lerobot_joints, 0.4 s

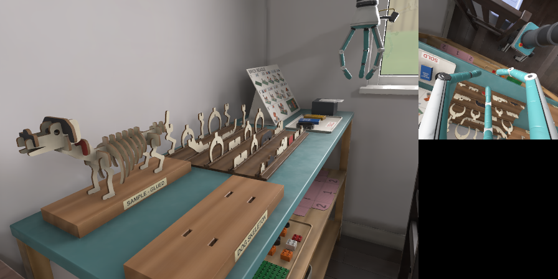R joints -8 120 11 121 -64 75 123, 366 -318 253, 0 0 -100, 0 100 0, 44, tips 0 -26 200, 26 15 200, -26 15 200. Torso joints 367. Base. Camera 179 716 342, 60 -75 -29, -79 -61 -5
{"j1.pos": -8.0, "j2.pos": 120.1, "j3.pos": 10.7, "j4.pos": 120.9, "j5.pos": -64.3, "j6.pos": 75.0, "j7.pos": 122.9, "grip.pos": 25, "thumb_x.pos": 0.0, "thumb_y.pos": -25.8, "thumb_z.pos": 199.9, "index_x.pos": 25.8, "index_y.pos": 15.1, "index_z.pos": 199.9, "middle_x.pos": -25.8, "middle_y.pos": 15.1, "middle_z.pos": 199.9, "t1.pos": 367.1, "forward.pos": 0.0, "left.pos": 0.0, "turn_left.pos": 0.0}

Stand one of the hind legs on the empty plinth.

{"j1.pos": -8.0, "j2.pos": 120.2, "j3.pos": 10.7, "j4.pos": 120.9, "j5.pos": -64.3, "j6.pos": 75.0, "j7.pos": 122.9, "grip.pos": 14, "thumb_x.pos": 0.0, "thumb_y.pos": -16.1, "thumb_z.pos": 198.9, "index_x.pos": 16.7, "index_y.pos": 10.2, "index_z.pos": 198.9, "middle_x.pos": -16.7, "middle_y.pos": 9.8, "middle_z.pos": 198.9, "t1.pos": 367.1, "forward.pos": 0.0, "left.pos": 0.0, "turn_left.pos": 0.0}
